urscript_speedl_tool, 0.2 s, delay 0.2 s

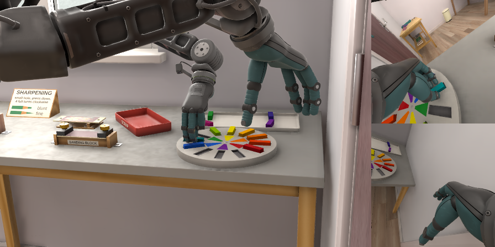R 137 212 727, 0 100 -1, 85 0 53, 96, tips 15 -12 123, 21 106 124, 4 106 125, -13 107 122. L 4 394 1165, -1 100 0, 29 0 96, 19, tips 15 -30 125, 24 -64 126, 6 -63 126, -10 -42 59. Base. Camera 428, -1 30 96, 100 4 0

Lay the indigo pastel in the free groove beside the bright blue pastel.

speedl(in_tool([0.000, 0.000, 0.000, 0.00, 0.00, 0.00]), a=5) # right
rq_move(0) # right
set_thumb([0.000, 0.000, 0.000]) # right
set_index([0.000, 0.000, 0.000]) # right
set_middle([0.000, 0.000, 0.000]) # right
set_ring([0.000, 0.000, 0.000]) # right
speedl(in_tool([-0.006, 0.010, -0.036, -0.02, -0.01, -0.04]), a=5) # left
rq_move(188) # left
set_thumb([0.000, 0.000, 0.000]) # left
set_index([0.000, 0.000, 0.000]) # left
set_middle([0.000, 0.012, 0.001]) # left
set_ring([0.000, 0.000, 0.000]) # left
set_base([0.000, 0.000, 0.00])
